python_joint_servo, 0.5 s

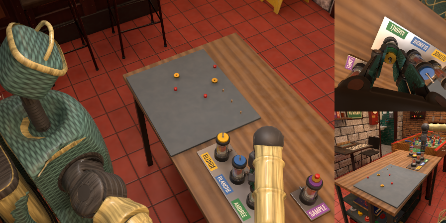R joints 123 85 64 128 -84 -94 45, 523 -443 1004, 0 0 -100, 4 100 0, 25. Torso joints 623. Base. Camera -52 -791 2124, 37 54 -76, 77 -63 -7
arm.servo_j([2.153, 1.483, 1.111, 2.228, -1.460, -1.638, 0.781])
arm.gripper.move(0.025)
torso.move(0.623)
base.move(0.000, 0.000, 0.000)

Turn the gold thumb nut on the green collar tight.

arm.servo_j([2.186, 1.484, 1.078, 2.229, -1.458, -1.631, 1.797])
arm.gripper.move(0.017)
